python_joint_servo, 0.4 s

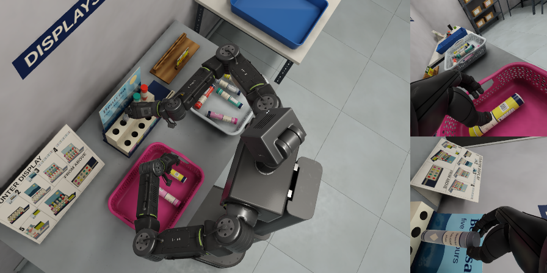R joints 58 51 -82 122 3 -63 30, 547 -160 309, 60 -38 -71, 67 72 18, 24, tips 12 20 104, 21 56 106, 5 57 106, -9 36 47, -18 35 43. L joints 48 23 -89 92 85 -52 -46, 330 -43 121, -16 2 -99, 28 96 -2, 34, tips 13 -16 105, 20 -63 105, 5 -63 106, -8 -34 55, -18 -33 50. Torso joints 909. Base. Camera 262 392 1641, -1 -38 -93, -94 -31 14
right.servo_j([1.019, 0.894, -1.433, 2.122, 0.047, -1.099, 0.525])
right.gripper.move(0.024)
right.move_thumb(0.012, 0.020, 0.104)
right.move_index(0.021, 0.056, 0.106)
right.move_middle(0.005, 0.057, 0.106)
right.move_ring(-0.009, 0.036, 0.047)
right.move_little(-0.018, 0.035, 0.043)
left.servo_j([0.843, 0.407, -1.545, 1.606, 1.478, -0.912, -0.798])
left.gripper.move(0.034)
left.move_thumb(0.013, -0.016, 0.105)
left.move_index(0.020, -0.063, 0.105)
left.move_middle(0.005, -0.063, 0.106)
left.move_ring(-0.008, -0.034, 0.055)
left.move_little(-0.018, -0.033, 0.050)
torso.move(0.909)
base.move(0.000, 0.000, 0.000)

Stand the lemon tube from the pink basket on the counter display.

right.servo_j([0.927, 0.892, -1.419, 2.034, -0.056, -1.155, 0.647])
right.gripper.move(0.010)
right.move_thumb(0.015, 0.041, 0.097)
right.move_index(0.018, 0.044, 0.102)
right.move_middle(0.005, 0.046, 0.101)
left.servo_j([0.772, 0.339, -1.559, 1.446, 1.476, -0.874, -0.838])
left.gripper.move(0.035)
left.move_little(-0.017, -0.033, 0.049)
